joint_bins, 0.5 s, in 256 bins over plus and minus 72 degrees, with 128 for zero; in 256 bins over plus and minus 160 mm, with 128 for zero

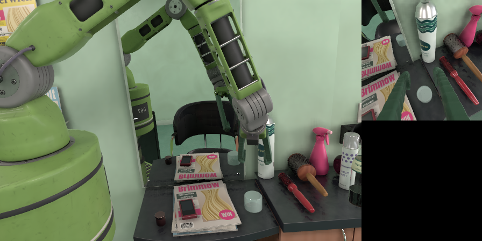R joints 39 54 105 -94 -37 -145, 670 -234 167, 57 31 -76, 46 -89 -1, 63. Torso joints 155. Camera -52 -651 567, 65 70 -29, 71 -70 -10

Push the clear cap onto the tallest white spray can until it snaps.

130 141 132 154 138 102 139 128
